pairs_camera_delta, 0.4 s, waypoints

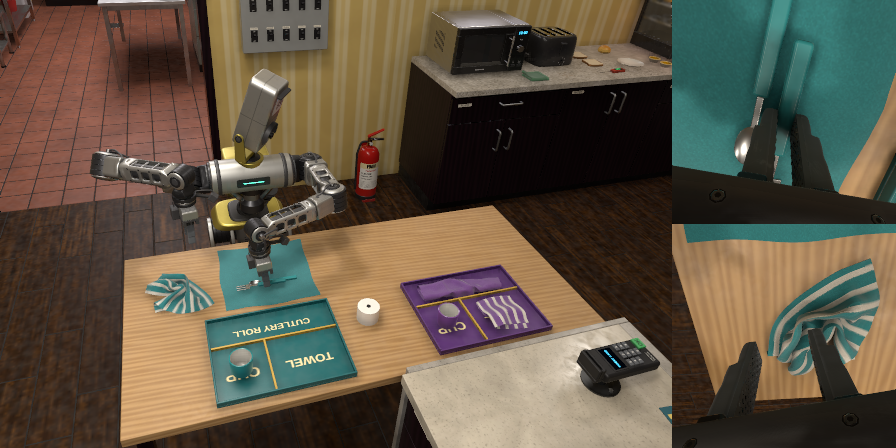R -453 35 1625, -5 81 58, 44 54 -72, 40. L -226 185 1697, 6 79 61, 29 57 -77, 13. Base. Camera 1178, 4 -81 -58

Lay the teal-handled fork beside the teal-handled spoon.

L: position x=+0 y=+10 z=+7 grip=-4
